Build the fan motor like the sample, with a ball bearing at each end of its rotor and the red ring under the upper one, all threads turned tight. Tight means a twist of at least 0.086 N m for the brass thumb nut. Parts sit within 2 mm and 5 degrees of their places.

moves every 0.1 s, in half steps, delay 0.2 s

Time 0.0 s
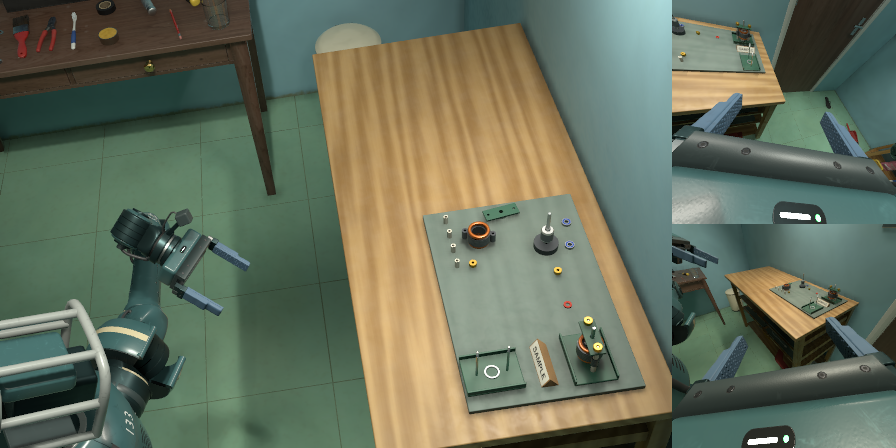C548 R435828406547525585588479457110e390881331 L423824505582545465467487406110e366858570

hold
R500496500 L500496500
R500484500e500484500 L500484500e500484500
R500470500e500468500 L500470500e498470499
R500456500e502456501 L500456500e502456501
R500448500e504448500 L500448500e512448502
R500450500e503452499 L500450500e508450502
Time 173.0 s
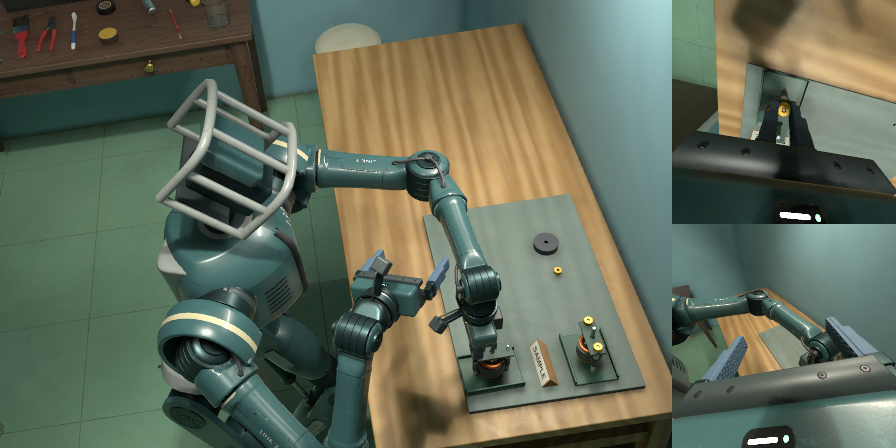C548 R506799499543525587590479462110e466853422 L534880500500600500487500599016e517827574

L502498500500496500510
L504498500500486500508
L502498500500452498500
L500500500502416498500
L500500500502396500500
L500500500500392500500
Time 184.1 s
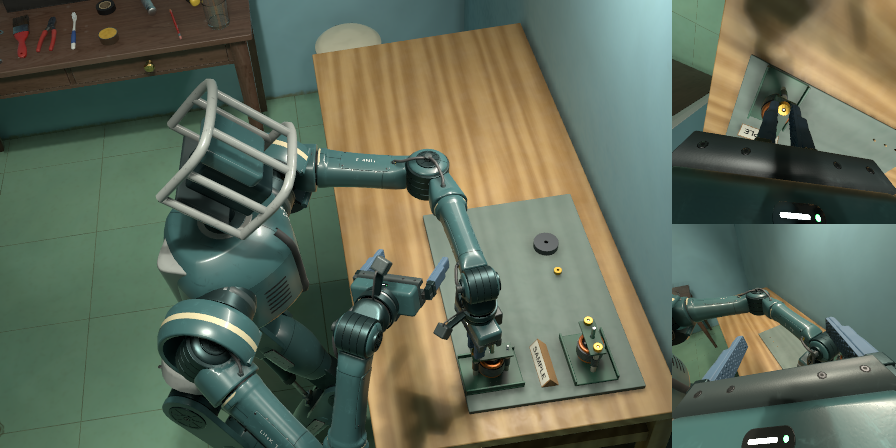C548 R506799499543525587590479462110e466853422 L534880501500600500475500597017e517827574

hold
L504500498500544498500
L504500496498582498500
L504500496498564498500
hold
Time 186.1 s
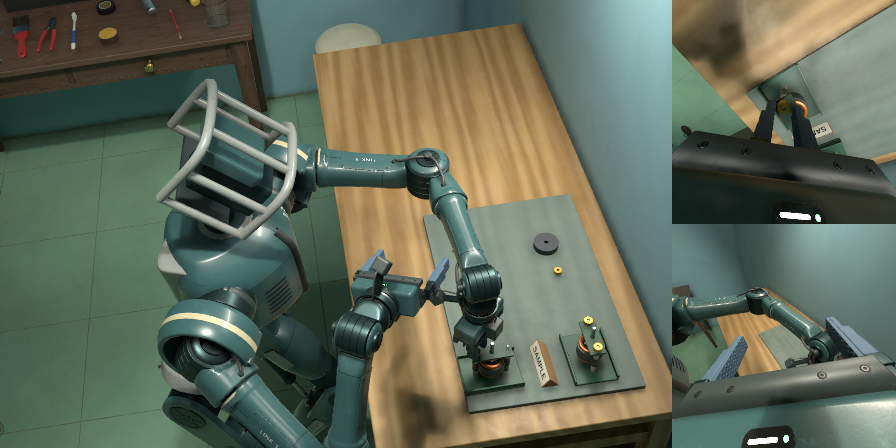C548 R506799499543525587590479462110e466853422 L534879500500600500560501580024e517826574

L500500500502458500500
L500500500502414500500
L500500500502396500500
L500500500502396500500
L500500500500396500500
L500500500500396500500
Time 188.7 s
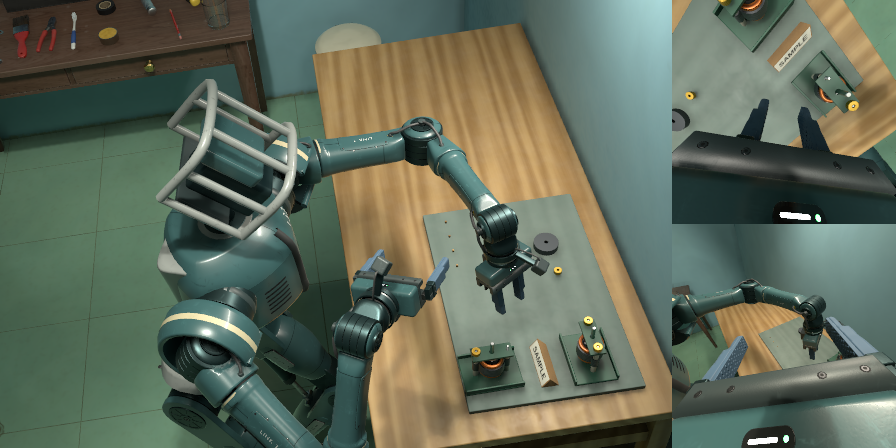C548 R506799499543525587590479462110e466853422 L555873524516598484422503438042e516826599

L562540573486484486500
L562540575486484486500
L562540575486482486500
L562540573486482486500
L560538573488482486500
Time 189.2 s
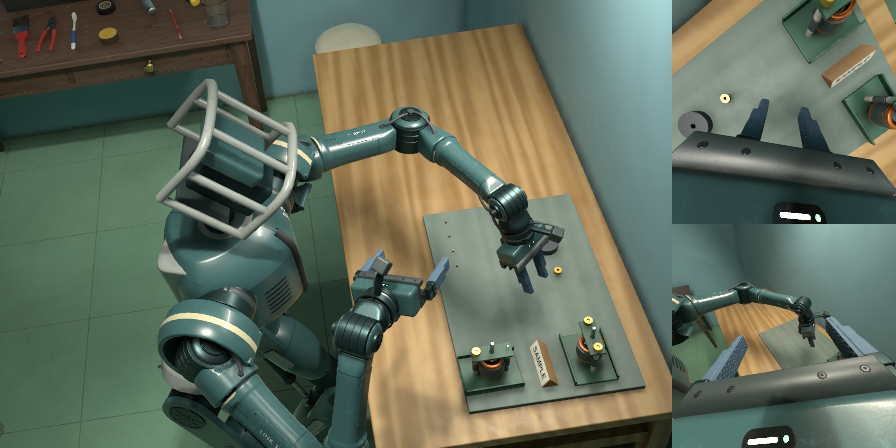C548 R506799499543525587590479462110e466853422 L572883543530592475433502426042e509833615

L556536569488484488500
L545528555490486490500
L531520539492490492500
L518510520
L508504510
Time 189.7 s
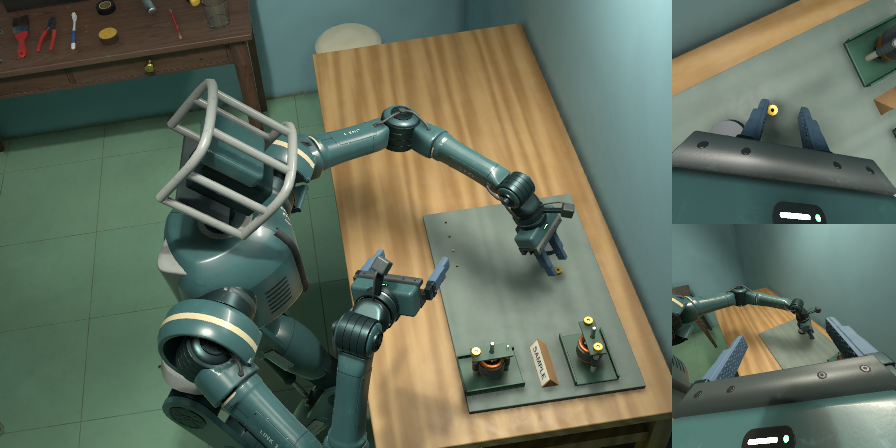C548 R506799499543525587590479462110e466853422 L586892560543585471445500417042e504839623

hold
hold
L498516500500498500490
L498530500
L498534500502500498500
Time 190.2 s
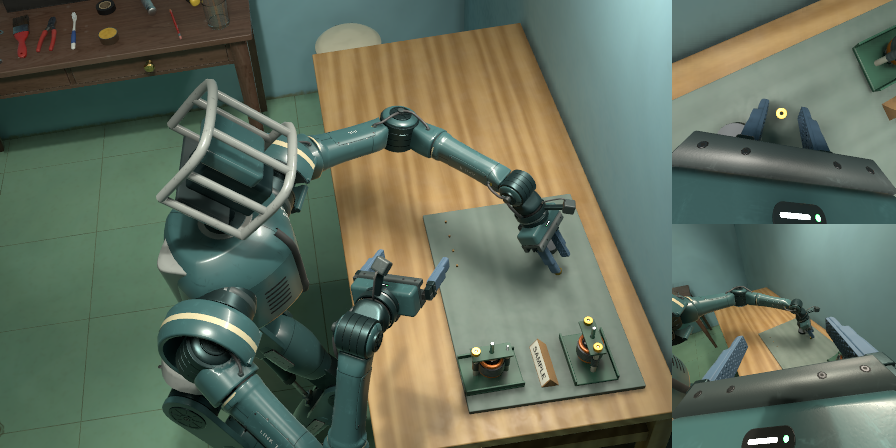C548 R506799499543525587590479462110e466853422 L588893562545584470446499416042e503840624

L500528500
L500516500
hold
L500500500
L500500500500500500478
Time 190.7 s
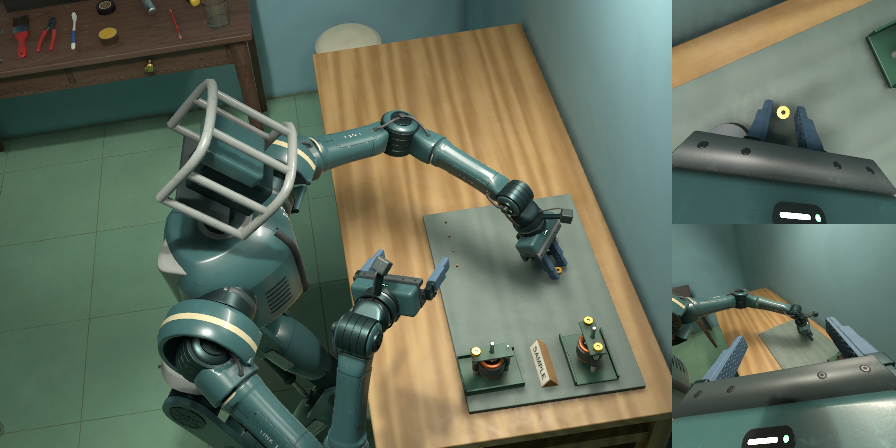C548 R506799499543525587590479462110e466853422 L588900562546584471446500416032e503843623

hold
hold
L500500500
hold
hold
hold
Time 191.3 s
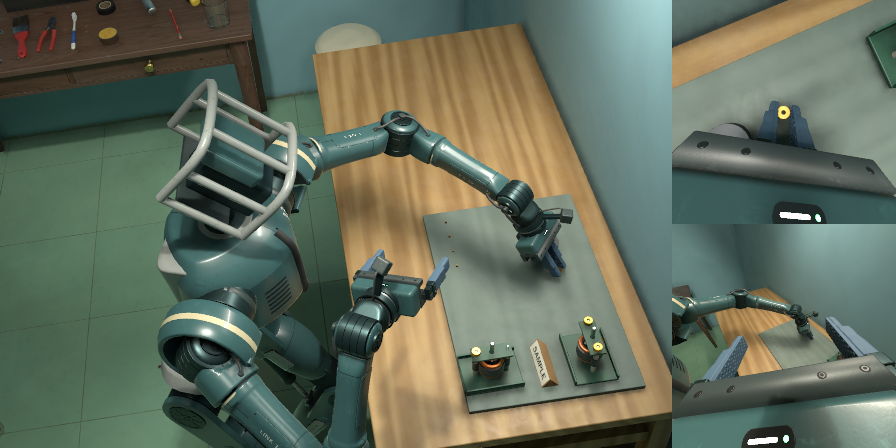C548 R506799499543525587590479462110e466853422 L588900562546584471446500416016e503843623

hold
L496476494500502500500
L490452484500506500500
L477446459500516500500
L462456435500528502500
L450466419500534502500
L448472417498536500500
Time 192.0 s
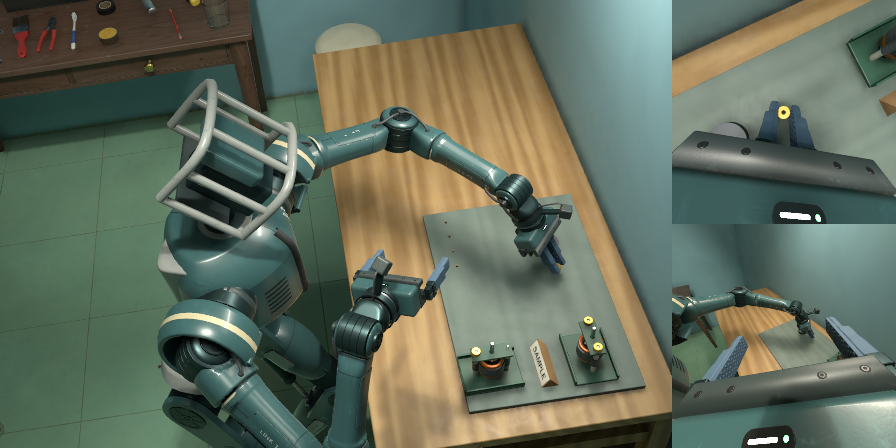C548 R506799499543525587590479462110e466853422 L585892558544584469442501419016e503840624

L448474417498538500500
L448474417500538500500
L446474417500536502500e519490470
L446474417500536502500e519488468
L448474417498536500500
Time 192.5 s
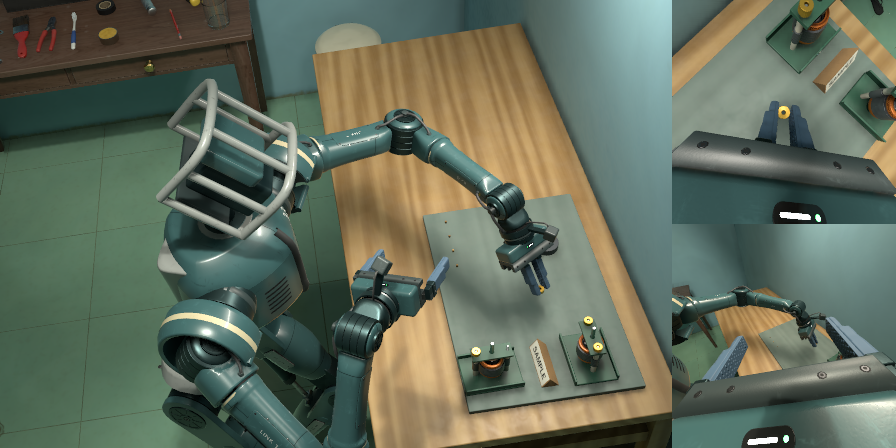C548 R506799499543525587590479462110e466853422 L571884537531584456418501442016e506839620

L448474417498536500500
L448474421500534500500
L450476425500534500500
L459482441500528502500
L473486459498520502500
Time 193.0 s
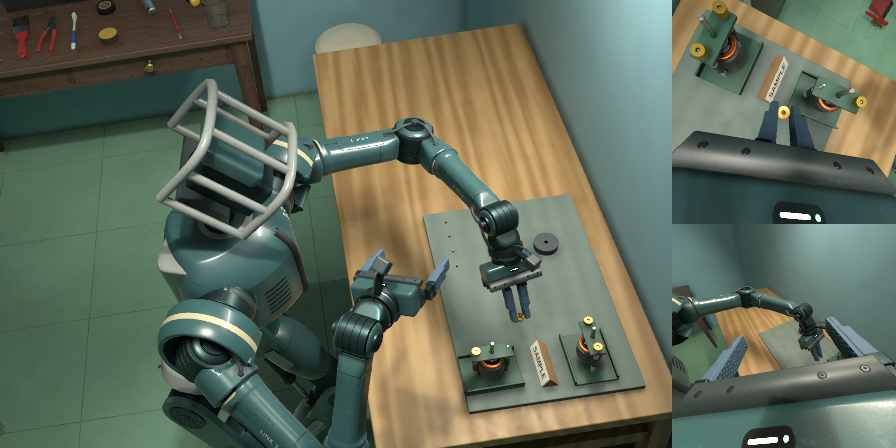C548 R506799499543525587590479462110e466853422 L557878515516584449404500472016e511837609

L486492480
L494496492
L498500498
hold
hold
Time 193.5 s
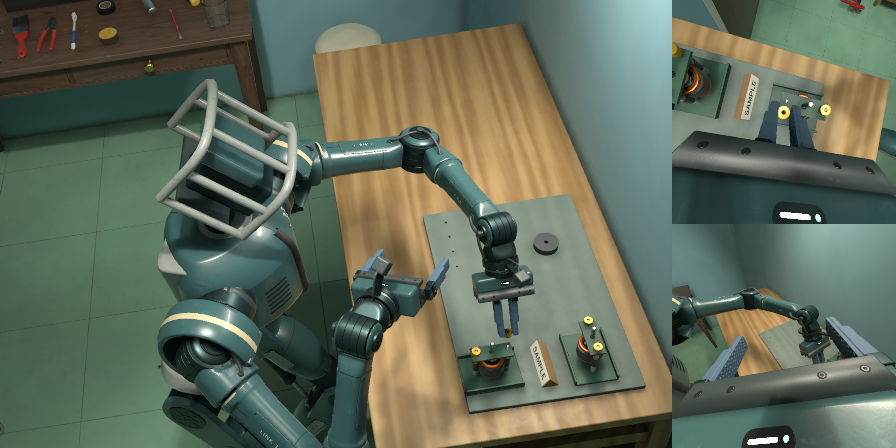C548 R506799499543525587590479462110e466853422 L550874506507584446401500487016e513837603

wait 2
L500500496
L500500492
L500500490
L500502490
L500502488
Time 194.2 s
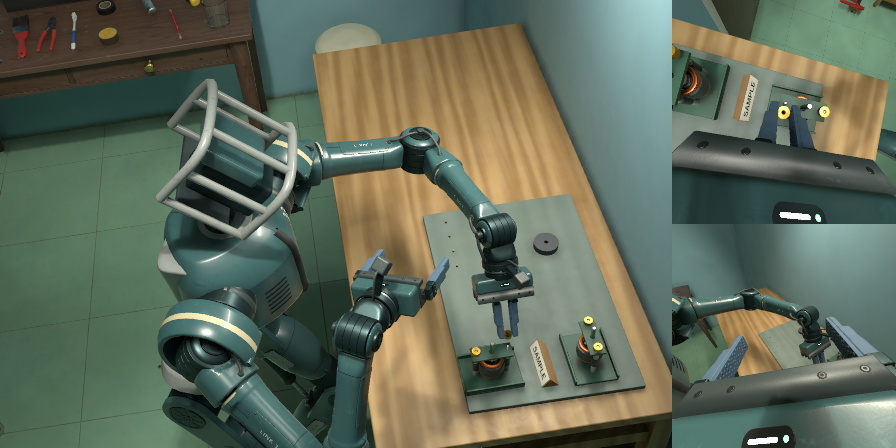C548 R506799499543525587590479462110e466853422 L550875505507584446401500487016e514837602

L500502488
L500500490502500498500
L500500492
L500502494500500500500
hold
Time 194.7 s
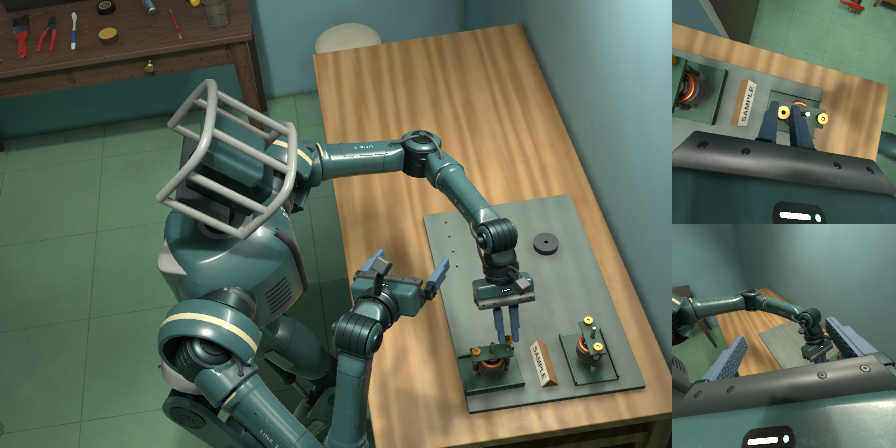C548 R506799499543525587590479462110e466853422 L550875502507584447401500487016e514837600

L498504500
L498506500
L500508500
L500506500
L500506500
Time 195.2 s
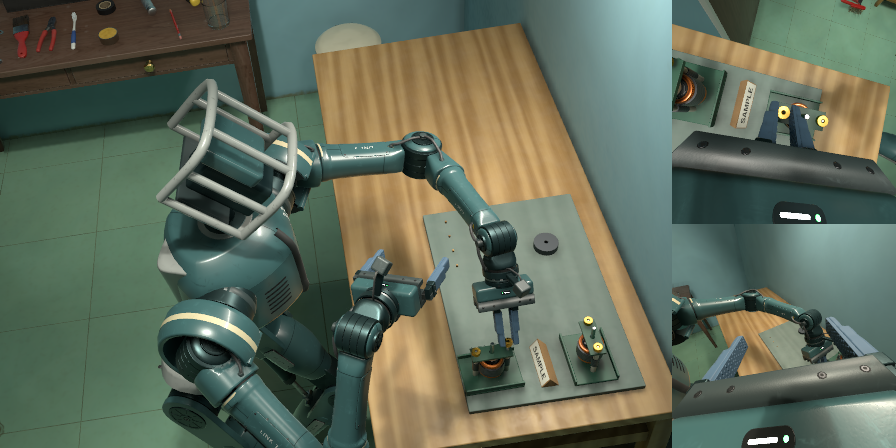C548 R506799499543525587590479462110e466853422 L550876501507584447401500487016e514837599

L500506500
L500508500
L500506500
L500506500
L500506500
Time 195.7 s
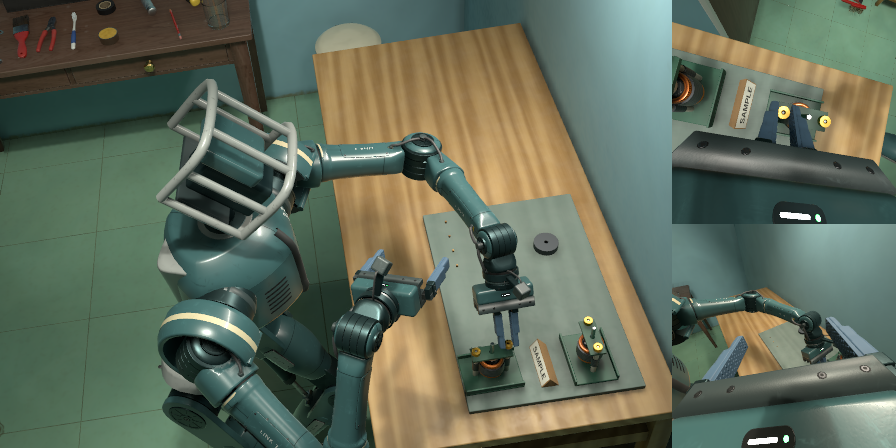C548 R506799499543525587590479462110e466853422 L550878501507584447401500487016e514838599

L500508500
L500506500
hold
hold
L500500500
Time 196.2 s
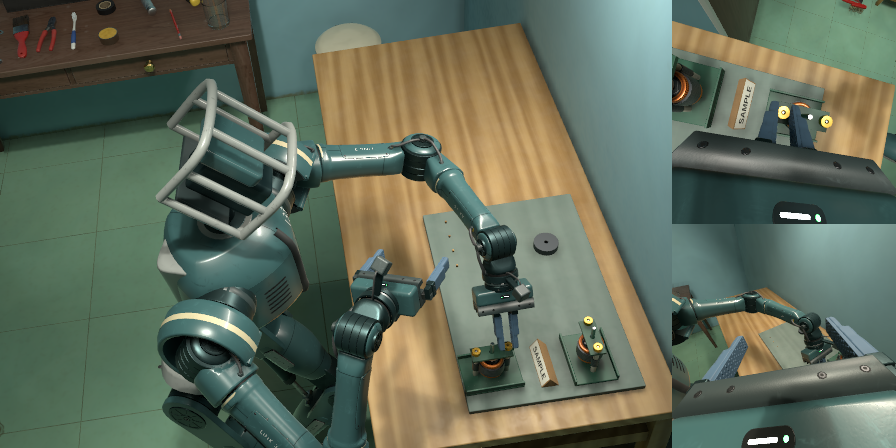C548 R506799499543525587590479462110e466853422 L550879501507584447401500487016e514838599

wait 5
L500500500500500500510
L500500500500500500508
hold
hold
L500500500504500500500
L500502500512500502500
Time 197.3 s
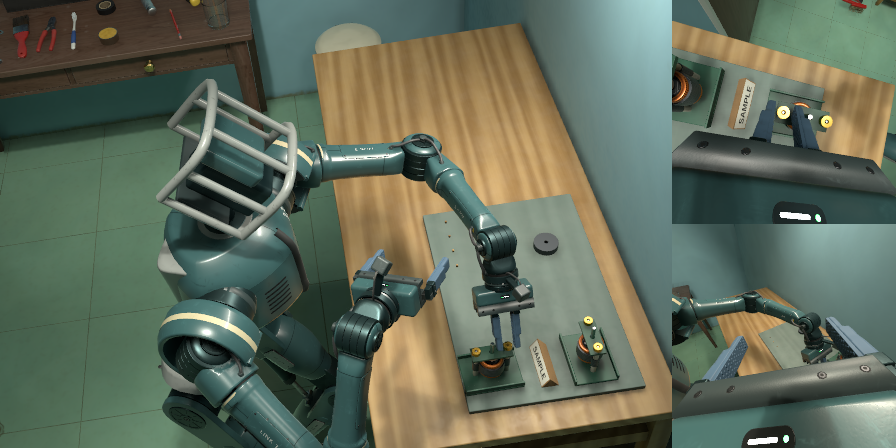C548 R506799499543525587590479462110e466853422 L550879501507584447401500487024e514838599

L500502500522500505500
L500502502532500505500
L500502502536500505500
L498502502538500505500
L498500502538500505500
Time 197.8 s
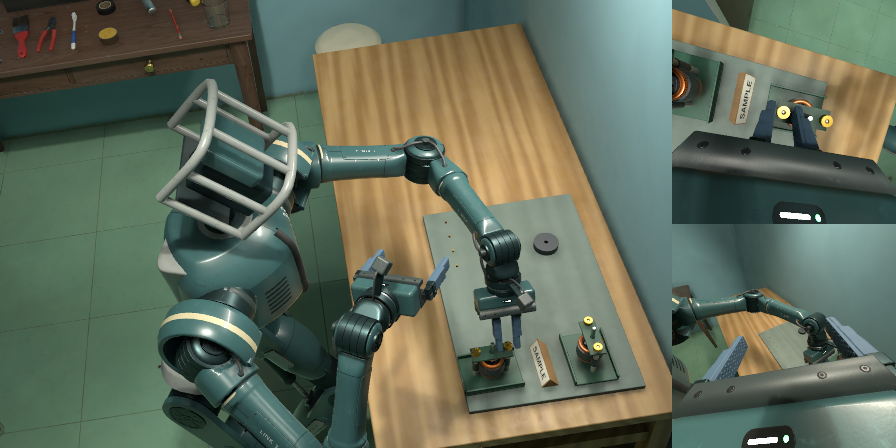C548 R506799499543525587590479462110e466853422 L550879501505591460401500487024e516834592

L500500502538500505500
L500500502534500505500
L498500502526500505500
L498498502516500502500
hold
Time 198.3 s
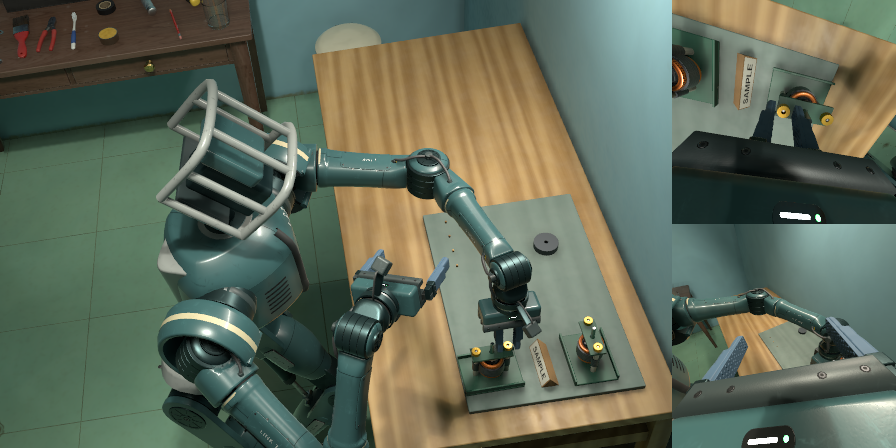C548 R506799499543525587590479462110e466853422 L550880502501600493401500487024e517827574

hold
hold
L504500500500502500486
L504500500500510500500
L502500500500544500500
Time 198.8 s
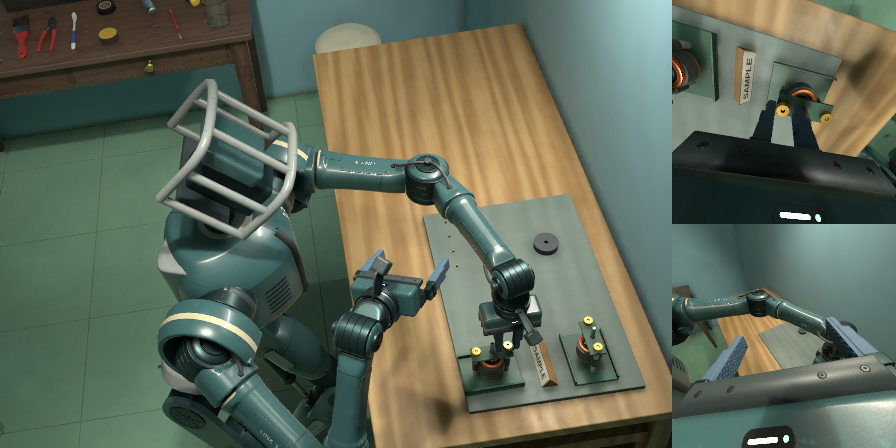C548 R506799499543525587590479462110e466853422 L549880502500600500401500487024e516826570

L502500500500578500500
L502500498500594500500
L502500498498598500500
L502500498498598500500
L502500500498598500500
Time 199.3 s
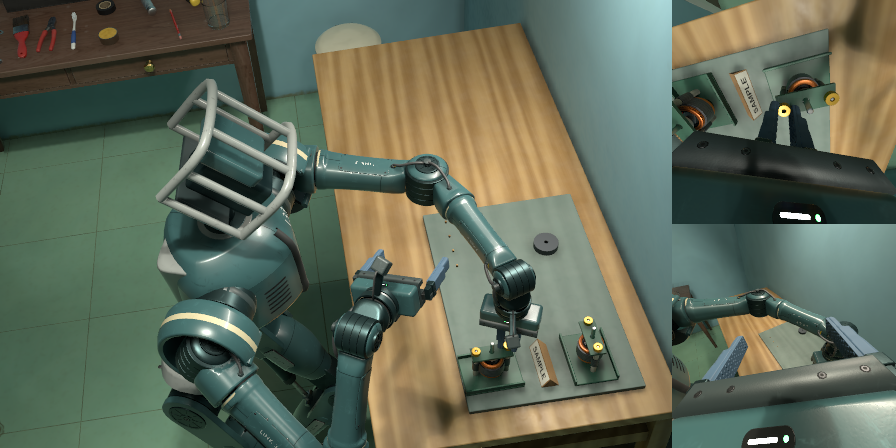C548 R506799499543525587590479462110e466853422 L550880502500600501409500542016e516826570

L502500500498598500500
L502500498498598500500
L502500498498598500500
L502498498498598500500
L502498498498598500500
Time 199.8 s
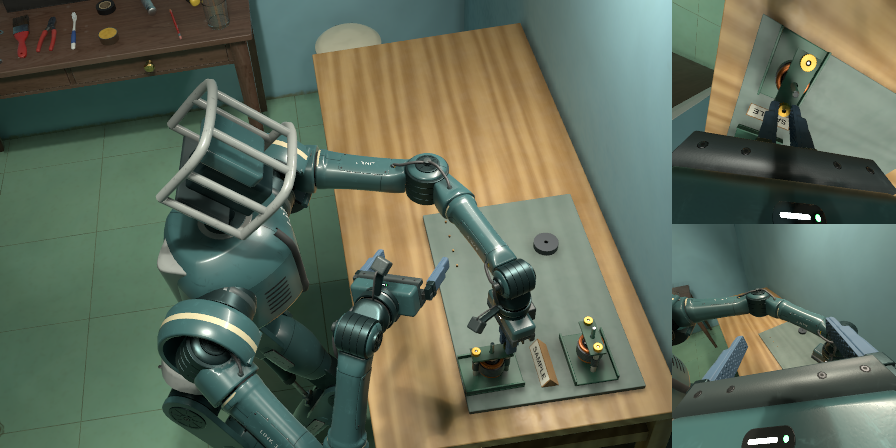C548 R506799499543525587590479462110e466853422 L550880502500600500477500597016e516826570

L502498498498598500500
L502498498498598498500
L502498498498592498500
L502498498498558500500
L502498498500522500500
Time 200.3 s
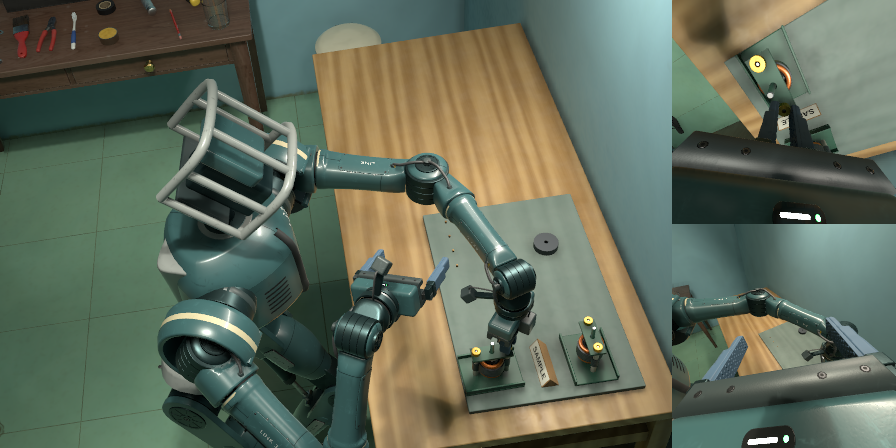C548 R506799499543525587590479462110e466853422 L550880502500600500561500579016e516825570

hold
hold
L500500500500500500500
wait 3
L502500500500496500510
L502498498500488500508
L502498498500452498500
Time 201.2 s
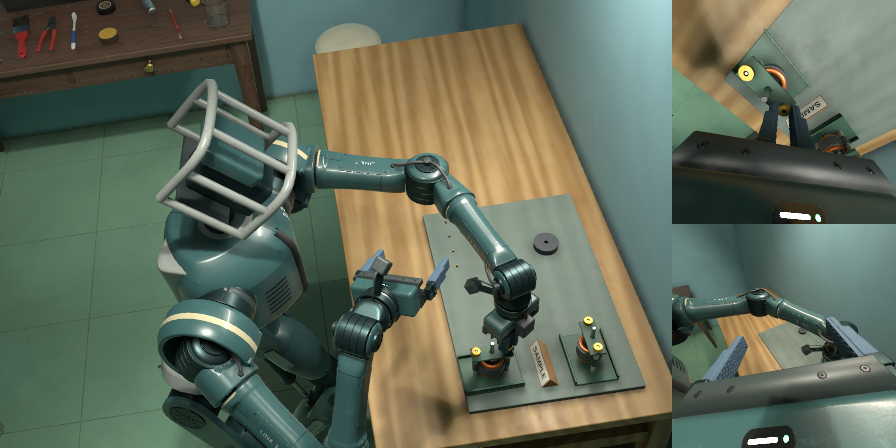C548 R506799499543525587590479462110e466853422 L550880502499600500575500566016e516825570

L500500500500414498500
L500502502500394500500
L498502500500390500500
L500500500500390500500
L500500500500390500500
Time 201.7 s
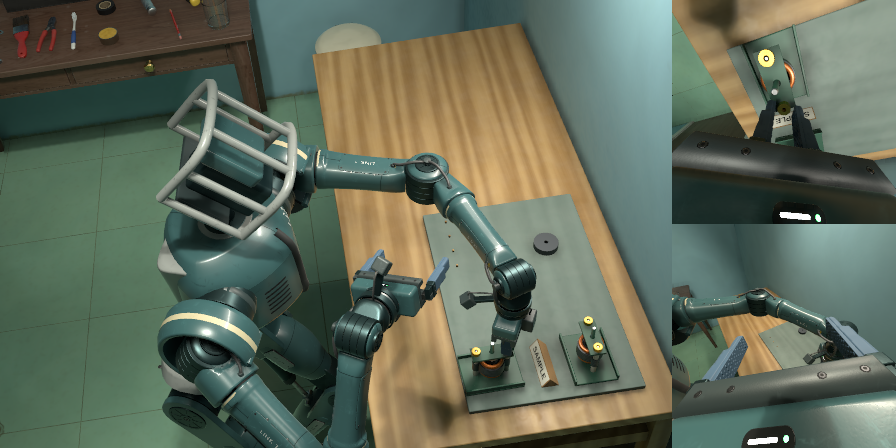C548 R506799499543525587590479462110e466853422 L550880502500600500530500595024e516825570

L500500500500390500500
L500500500502390500500
L500500500502392500500
L500500500500392500500
L500500500500390500500
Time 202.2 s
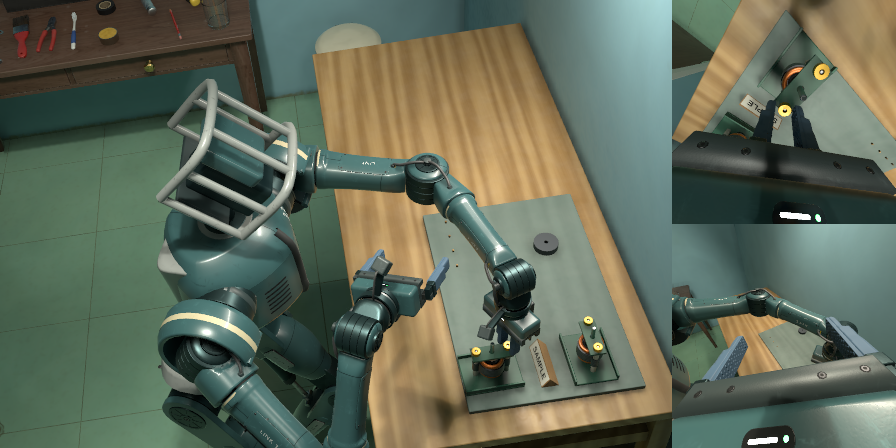C548 R506799499543525587590479462110e466853422 L550880502500600500443500582024e516825570

L500500500502390500500
L500500500502390500500
L500500500500390498500
L500500500500390498500
L500500500502390500500
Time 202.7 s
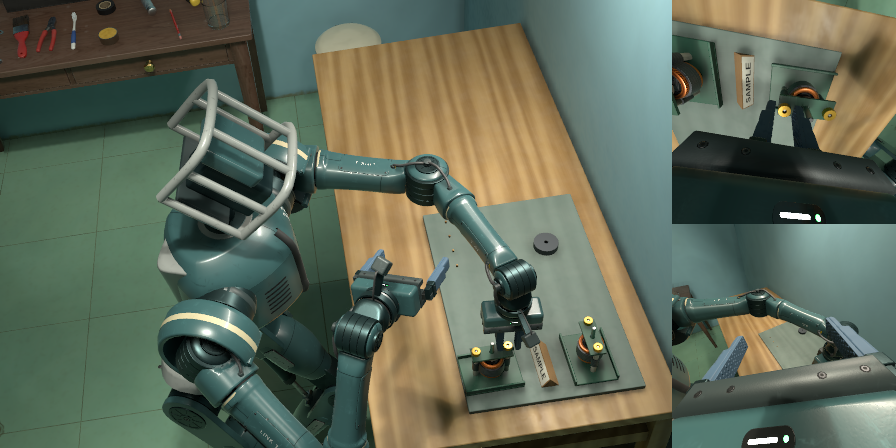C548 R506799499543525587590479462110e466853422 L550880502500600500401500487024e516826570

L500500500502390500500
L500500500500390500500
L500500500500390500500
L500500500502390500500
L500500500502392500500
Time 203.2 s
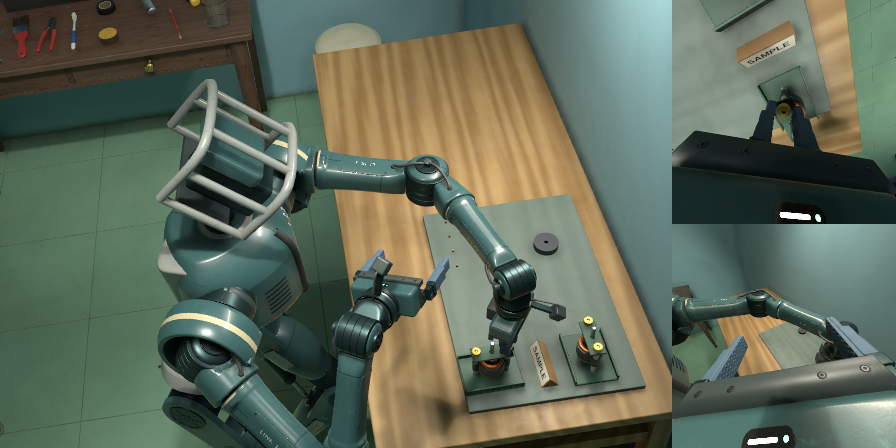C548 R506799499543525587590479462110e466853422 L550880502500600500458500409024e516826570

L500500500500392498500
L500500500500390498500
L498500500502390500500
L498500500502390502500
L500500500500398500486
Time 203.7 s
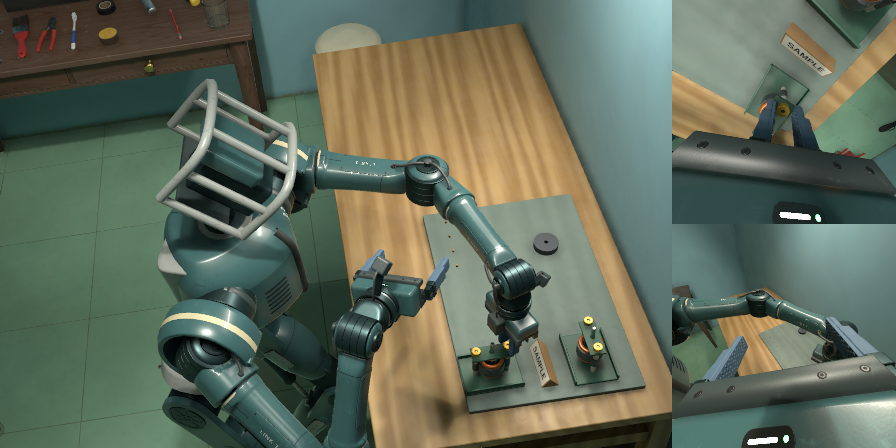C548 R506799499543525587590479462110e466853422 L550880502500600500554500416024e516826570

L500500500500438500500
L500500500500486500500
L502500500500544500500
L502500500500586500500
L502500500498606500500
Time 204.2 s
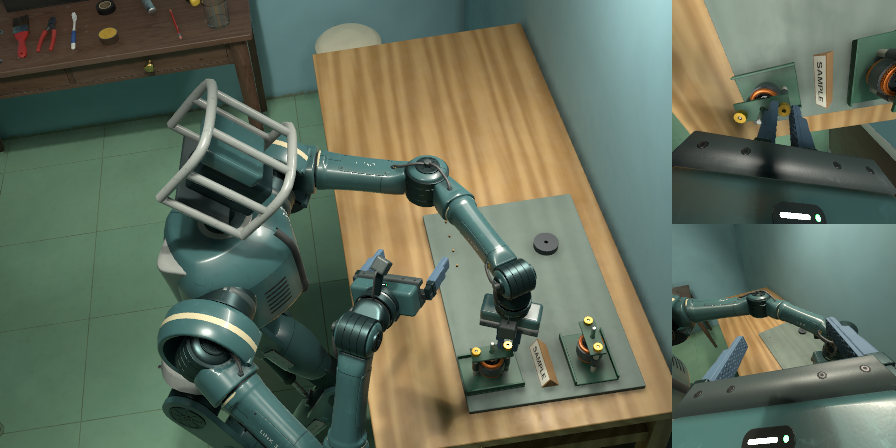C548 R506799499543525587590479462110e466853422 L550880502500600500594500467017e516827570

L502500500498610500500
L502500500500610500500
L502500500500610500500
L502500500498610500500
L502500500498610500500
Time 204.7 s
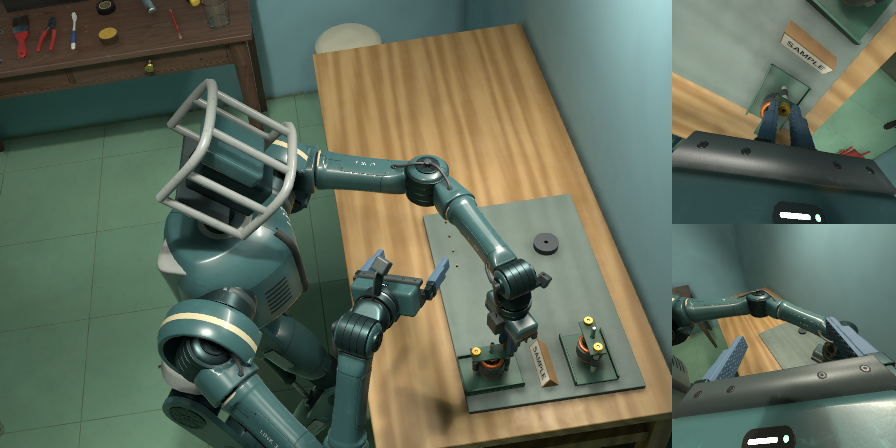C548 R506799499543525587590479462110e466853422 L550880502499600500542500409017e516826570

L502500500498610500500
L502500500498610500500
L502500500498608500500
L502500500498608500500
L502500500498610500500
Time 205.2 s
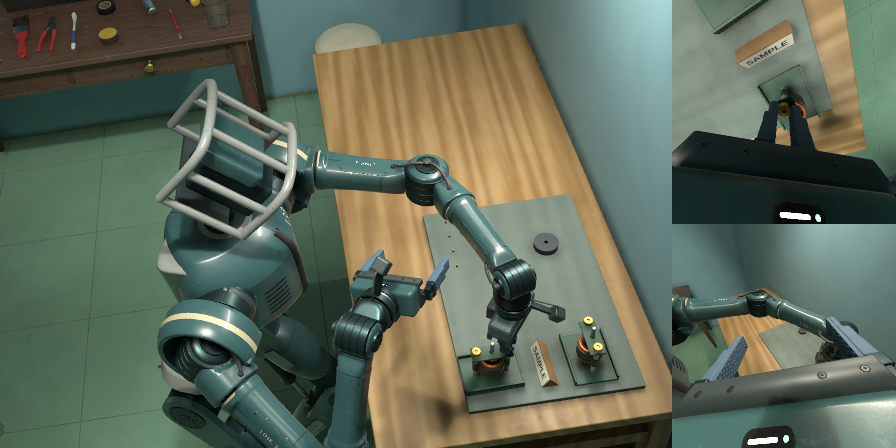C548 R506799499543525587590479462110e466853422 L550880502500600501438500422017e516826570

L502500500498610500500
L502500500498610500500
L502498500500610500500
L502498500500608500500
L502498500498608500500
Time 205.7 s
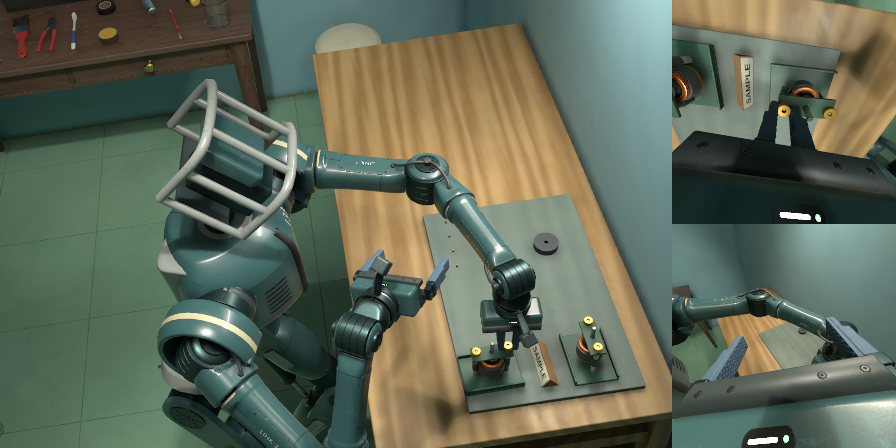C548 R506799499543525587590479462110e466853422 L550880502500600500401500510017e516826570

L502498500498610500500
L502498500500610500500
L502498498500608500500
L502498498498610500500
L502498498498610500500
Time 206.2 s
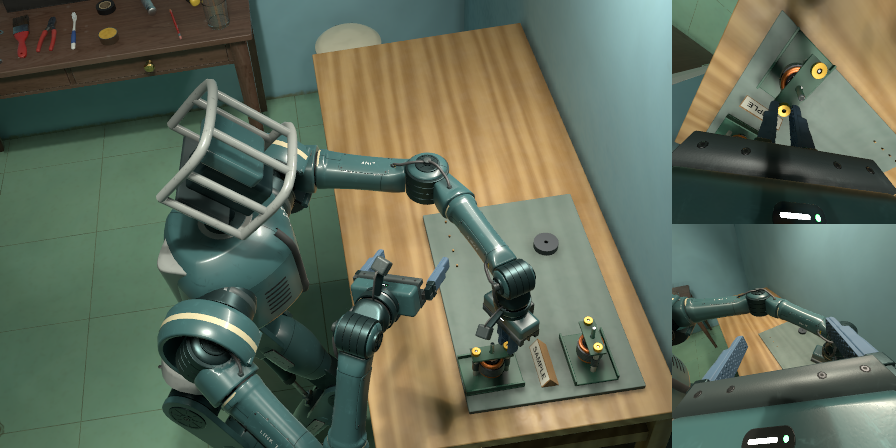C548 R506799499543525587590479462110e466853422 L550880502500600500446500584017e516825570

L502498500498608500500
L502498498498608500500
L502498498498602500500
L502498498498566500500
hold
